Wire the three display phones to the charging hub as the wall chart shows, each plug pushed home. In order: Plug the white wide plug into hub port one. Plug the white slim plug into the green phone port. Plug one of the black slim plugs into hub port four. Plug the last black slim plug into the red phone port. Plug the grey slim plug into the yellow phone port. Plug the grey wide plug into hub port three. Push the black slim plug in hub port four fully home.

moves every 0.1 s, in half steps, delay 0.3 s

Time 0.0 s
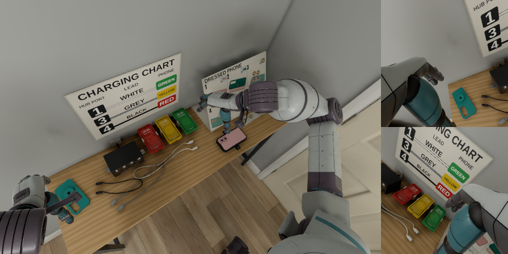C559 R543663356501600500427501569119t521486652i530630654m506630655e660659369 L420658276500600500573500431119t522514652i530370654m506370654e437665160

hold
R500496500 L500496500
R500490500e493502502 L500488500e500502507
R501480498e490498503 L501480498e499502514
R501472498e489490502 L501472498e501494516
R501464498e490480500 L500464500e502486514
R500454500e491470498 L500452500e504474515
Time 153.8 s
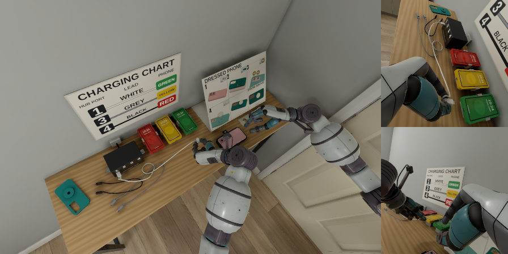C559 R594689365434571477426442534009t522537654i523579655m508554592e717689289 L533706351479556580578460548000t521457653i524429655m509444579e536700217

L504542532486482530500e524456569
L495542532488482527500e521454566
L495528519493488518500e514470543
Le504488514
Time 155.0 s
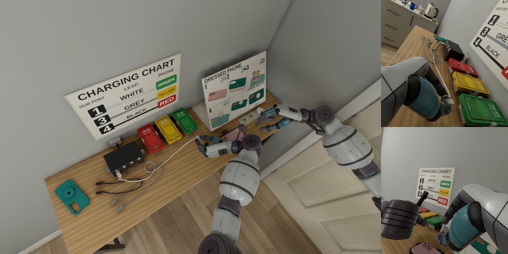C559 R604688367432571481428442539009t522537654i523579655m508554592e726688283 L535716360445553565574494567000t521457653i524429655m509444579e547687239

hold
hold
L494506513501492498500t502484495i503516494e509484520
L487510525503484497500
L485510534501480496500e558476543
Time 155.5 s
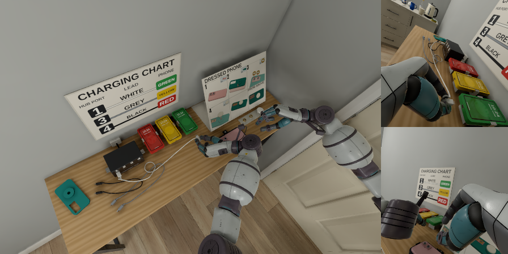C559 R604688367432571481428442539009t522537654i523579655m508554592e726688283 L535716360445553565574494567000t521457653i524429655m509444579e547687240

L489512529500482497500i502516494e576488537
L494510516501488498500e556494520
hold
hold
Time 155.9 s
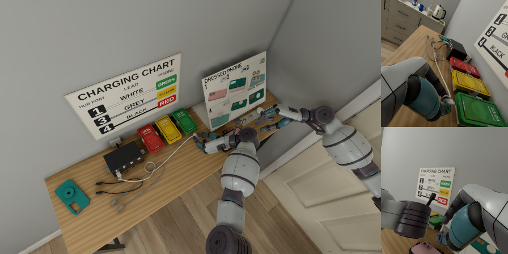C559 R604688368432571481428442539009t522537654i523579655m508554592e726688283 L532718365440554559566491575000t520457653i525429655m509444579e553683246

hold
hold
L502500501
hold
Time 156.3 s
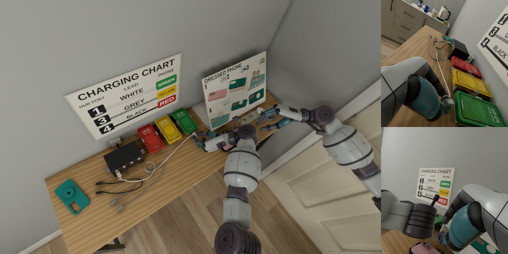C559 R604688367432571481428442539009t522537654i523579655m508554592e726688283 L532719366438553557563491577000t520457653i524429655m509444579e560682249

L503498500
hold
hold
hold
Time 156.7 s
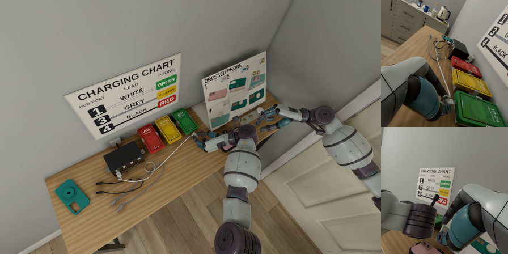C559 R604688368432571481428442539009t522537654i523579655m508554592e726688283 L532719366438553557563491577000t520457653i524429655m509444579e560682249

hold
L497500500500504500500
L496500499502508501500e478506492
L494502501e481502495
L495500506
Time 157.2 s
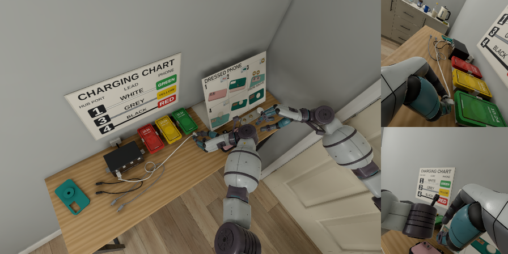C559 R604688367432571481428442539009t522537654i523579655m508554592e726688283 L532719366438553557563491577000t520457653i524429655m509444579e560682249

L495500509
L494500511
L494500511
hold
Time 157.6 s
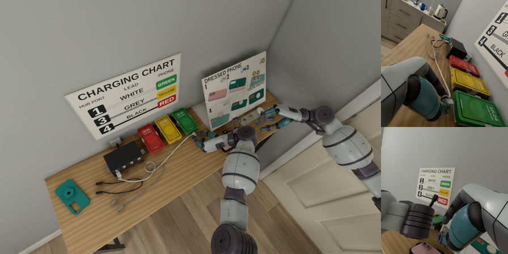C559 R604688367432571481428442539009t522537654i523579655m508554592e726688283 L531719367439553560566490575000t520456653i524429655m509444579e557683247

hold
hold
L498500506
L499498504
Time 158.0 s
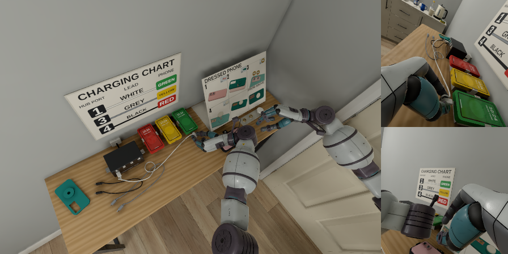C559 R604688367432571481428442539009t522537654i523579655m508554592e726688283 L531719367439553560565491575000t519455652i524428655m509444579e558682248

L502498501
L503500500
hold
L500500500
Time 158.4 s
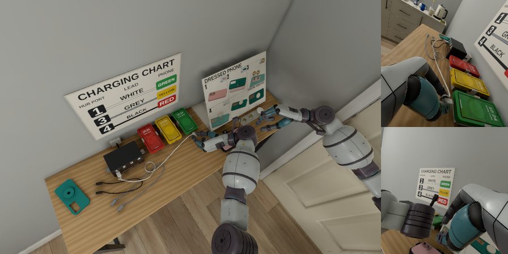C559 R604688367432571481428442539009t522537654i523579655m508554592e726688283 L531719367439553560565491575000t519455652i524428655m509444579e557683248

hold
hold
hold
hold
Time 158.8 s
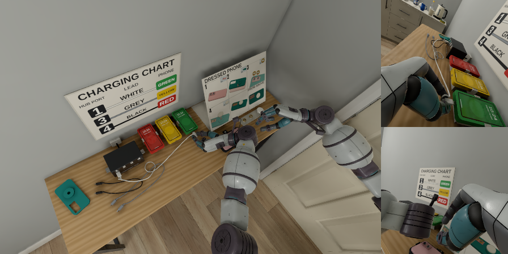C559 R604688367432571481428442539009t522537654i523579655m508554592e726688283 L531719367439553560566490575000t520455653i524428655m509444579e557683247

hold
L498500499
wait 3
L502498501
hold
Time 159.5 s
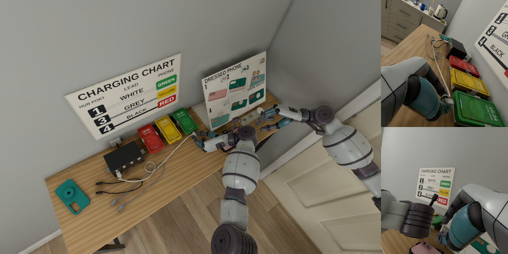C559 R604688367432571481428442539009t522537654i523579655m508554592e726688283 L531719367439553560566490575000t520455653i524428655m509444579e557683247

L500498503
L497500503
L495500506
L494500508
hold
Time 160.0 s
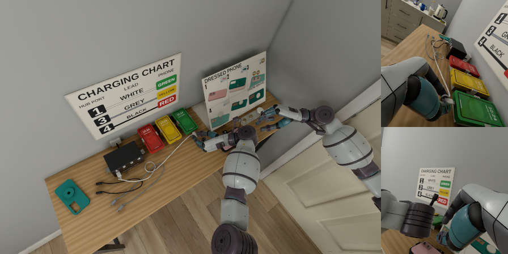C559 R604688367432571481428442539009t522537654i523579655m508554592e726688283 L531718367439553560566490575000t520455653i524428655m509444579e557683247

hold
hold
L495502506501500498500
L495502506504500498500
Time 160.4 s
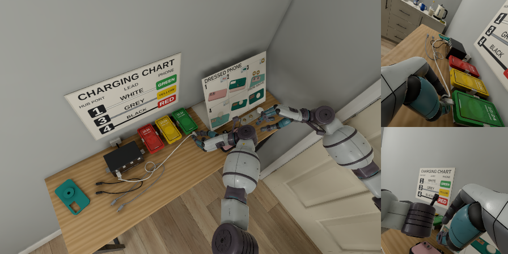C559 R604688367432571481428442539009t522537654i523579655m508554592e726688283 L531718367439553560565491575000t519455653i524428655m509444579e558682248

L494500508504500498500e506504499
L492502509
L492502509
hold
hold
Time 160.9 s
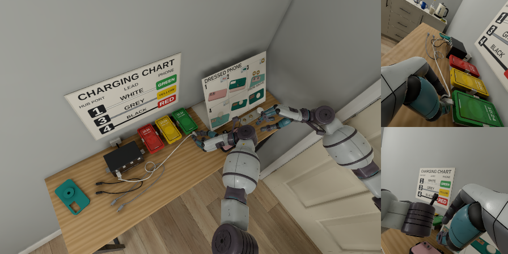C559 R604688367432571481428442539009t522537654i523579655m508554592e726688283 L531718367440552560565489575000t519455652i524428655m509444579e558683248

hold
L494504508504502501500e512508495
L492504509509502502500e522514489
L492504509507500501500e519510495
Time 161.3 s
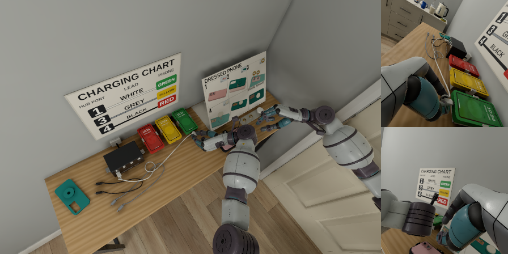C559 R604688367432571481428442539009t522537654i523579655m508554592e726688283 L531718368440552560565488575000t519455652i524428655m509444579e558683248

L491502511
L491504511
hold
hold
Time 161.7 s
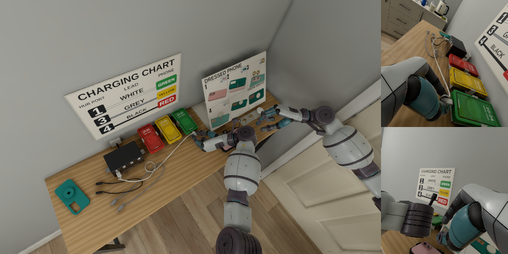C559 R604688367432571481428442539009t522537654i523579655m508554592e726688283 L531718368440550563565486574000t518455652i524428655m509444579e561686246

hold
hold
L494502508
hold
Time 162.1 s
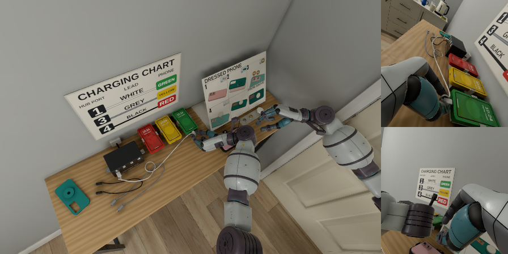C559 R604688367432571481428442539009t522537654i523579655m508554592e726688283 L530719369440550563565486574000t518455652i524428655m509444579e562685246

hold
L496502505
L497502503
L499502502
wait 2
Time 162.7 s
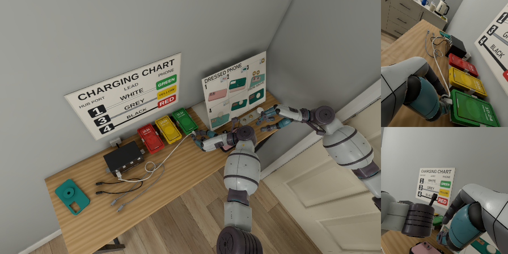C559 R604688367432571481428442539009t522537654i523579655m508554592e726688283 L530719368440549563565486574000t518455652i524428655m509444579e562686246

hold
L499500502t504490498i502512496m500500502
Lt503499499i501503498m500501504
Lt503504500i500497499m499501512
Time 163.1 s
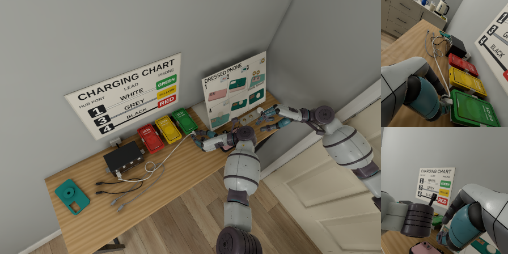C559 R604688367432571481428442539009t522537654i523579655m508554592e726688283 L530719368440549563565486574000t519455652i524428655m509444579e562686246

Lt502505501i499496500m500501507
L500500500t502505501
L506498489t501503501i499498500m500500503e491506492
L512496479t500501500e484512484
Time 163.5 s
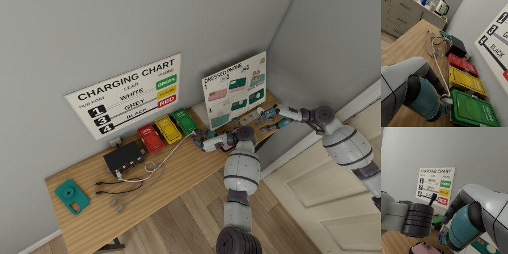C559 R604688367432571481428442539009t522537654i523579655m508554592e726688283 L530719368440549563566486574000t520457652i524426655m509445584e562686246

L516494474t500499500i500501500e481512482
L516486474i500501500m500500502e480510483
L513474472e470506483
L511466468e457502486
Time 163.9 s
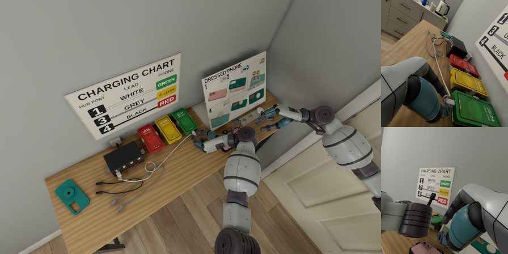C559 R604688368432571481428442539009t522537654i523579655m508554592e726688283 L532718366440550563566486574006t522461653i523423655m509446591e560687244

L511452468e449492489
L510452466e450488492
L505466478e467490496
hold
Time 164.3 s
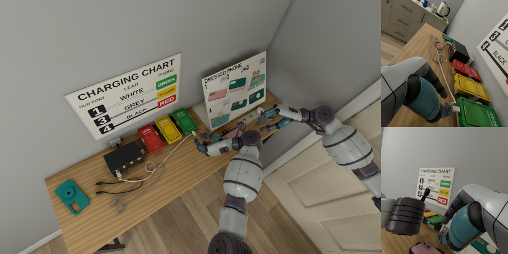C559 R604688367432571481428442539009t522537654i523579655m508554592e726688283 L535713360440549563566485574005t522460653i524424655m509446593e554689241

hold
hold
hold
hold
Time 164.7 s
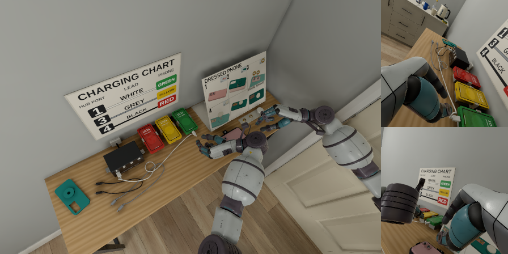C559 R604688367432571481428442539009t522537654i523579655m508554592e726688283 L536707355440549563566485574005t522460653i524424655m509446593e547687239

B500501500
B500504500
B500509499
B500514499
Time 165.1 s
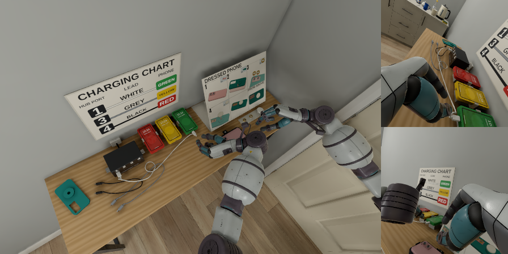C559 R604688367432571481428442539009t522537654i523579655m508554592e726688283 L536707356440549563566486574005t522460653i524424655m509446593e547687240

B500519498
B500524498
B500527498
B501530498
